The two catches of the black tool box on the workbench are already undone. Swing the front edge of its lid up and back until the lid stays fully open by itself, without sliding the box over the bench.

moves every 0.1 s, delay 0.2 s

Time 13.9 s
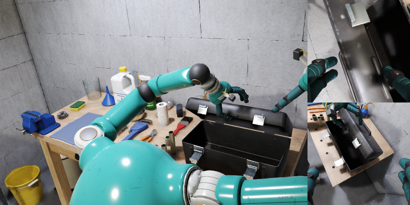C525 R589594437490573567586472544126t500425646i512574647m488574647e591618363 L563631496559576526431565469070t500545645i512458647m488458647e478617527

Lt500501500
Lt500502500
L502499503500499500500
L505496507500498501500
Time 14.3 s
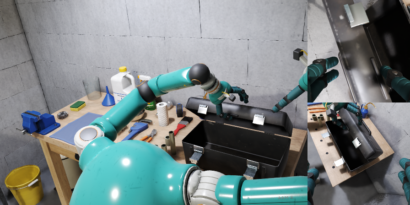C525 R589594437490573567586472544126t500425646i512574647m488574647e591618363 L563631496560576526431565469069t500544645i512459647m488459647e478617527

L509494513500497501500
L513494519500497501500
L516495525500496501500t500498500
L518496528499496501500
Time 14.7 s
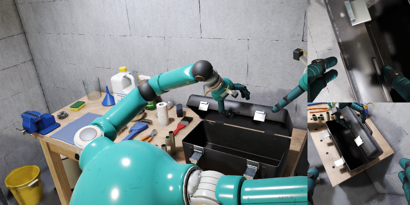C525 R589594437490573567586472544126t500425646i512574647m488574647e591618363 L566630500558577528431564466071t500545645i512458646m488458646e479615526

L519497530499496500500t500497500
L520498531500496500500
L518499529501495500500
L516501526500495500500
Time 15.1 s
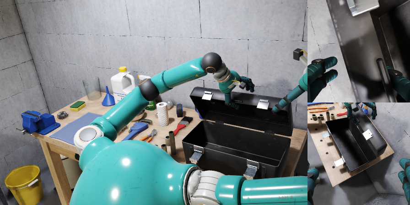C525 R589594437490573567586472544126t500425646i512574647m488574647e591618363 L574628512555578531432563461069t500544645i512458646m488458646e480614524

L514502522500496499500t500500501
L512503520501497499500t500501500
L512504520501497499500
L513505520501497499500
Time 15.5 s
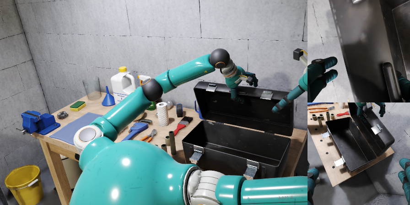C525 R589594437490573567586472544126t500425646i512574647m488574647e591618363 L581629523553578535435563457068t500543646i512458646m488458646e484613520

L513507519501498499500
L512507519501498499500
L511508518501499498500i500501500
L510507516501499498500i500502500
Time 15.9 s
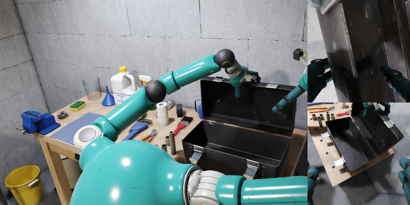C525 R589594437490573567586472544126t500425646i512574647m488574647e591618363 L587631532552577537437564455070t500544645i512456646m488458646e487613517

L510508515501499499500
L509507513501499499500
L507506510i500503500
L506505508501500499500
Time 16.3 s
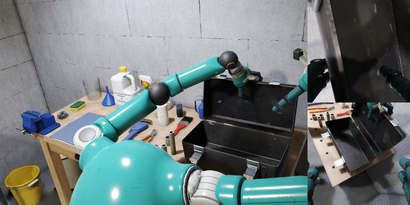C525 R589594437490573567586472544126t500425646i512574647m488574647e591618363 L592635540552576539439565455070t500544645i512456646m488458646e490615513

L504503505
Li500503500
Li500501500
Li500499500
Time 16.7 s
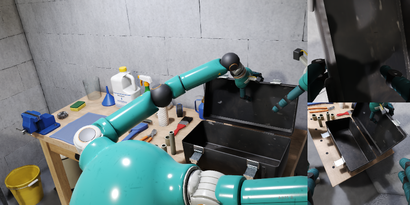C525 R589594437490573567586472544126t500425646i512574647m488574647e591618363 L594637543553575540440566455069t500544645i512458647m488458646e492616510

Lt500501500i500498500m500499500
L500496500t500510500i500489500m500490500
L500491500t500518500i500482500m500482500
L500484499t500525500i500476500m500475500
L499479498t500522500i500482501m500482501
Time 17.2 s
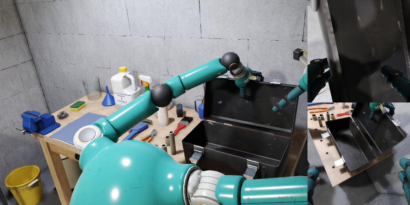C525 R589594437490573567586472544126t500425646i512574647m488574647e591618363 L594635543553575540440566455079t500549646i512452647m488453647e492615510

L496476492i500489500m500489500
L490477485i500492499m500493499
L483481477t500503499i500495499e483497522
L479486469t500501500e482499524
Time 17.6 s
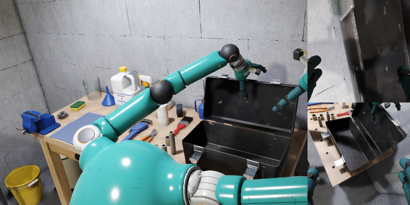C525 R589594437489573567586472544126t500425646i512574647m488574647e591618363 L593626540553575540440566455126t500574646i512430647m488430647e493610505

L475490463m500498500e483500522
L473493459500500500500
L473496459
L473498459
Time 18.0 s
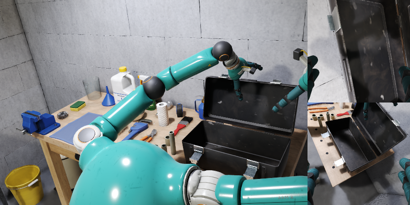C525 R589594437489573567586472544126t500425646i512574647m488574647e591618363 L582620526554574540440567456126t500575646i512426646m488426646e486609515

L475500463
L479501468
L484501476
L490500484
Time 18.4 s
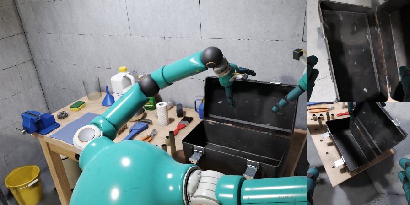C525 R589594437489573567586472544126t500425646i512574647m488574647e591618363 L571619510554574540441567456126t500575646i512426646m488426647e481608520

L495500492
hold
hold
L500500500
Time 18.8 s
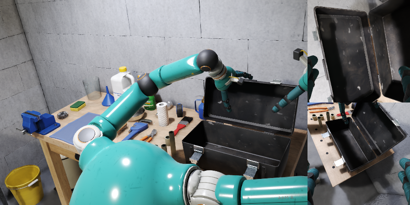C525 R589594437489573567586472544126t500425646i512574647m488574647e591618363 L566619504554574540440567456126t500575646i512426646m488426647e481607521

hold
hold
hold
hold
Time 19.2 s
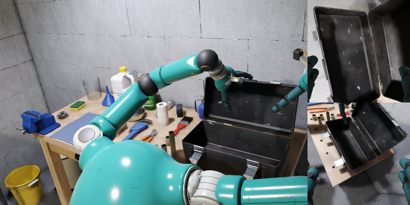C525 R589594437490573567586472544126t500425646i512574647m488574647e591618363 L566619504553574540440567455126t500575646i512426646m488426647e481607520

hold
hold
hold
hold
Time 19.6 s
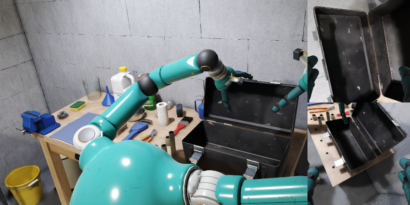C525 R589594437490573567586472544126t500425646i512574647m488574647e591618363 L566619504553574540440567455126t500575646i512426646m488426647e481607520

done
